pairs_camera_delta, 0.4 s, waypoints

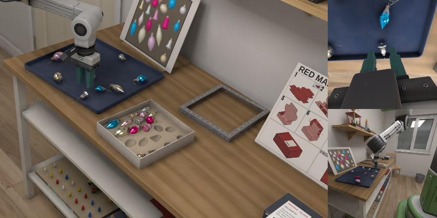R -278 -97 1826, -8 81 59, 84 37 -39, 31. Base. Camera 1087, 9 -81 -59

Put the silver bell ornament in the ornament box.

position x=-3 y=+9 z=+10 rotation rx=+0.1 ry=-0.3 rz=+0.2 | base forward=+0 left=+0 turn_left=+0.0
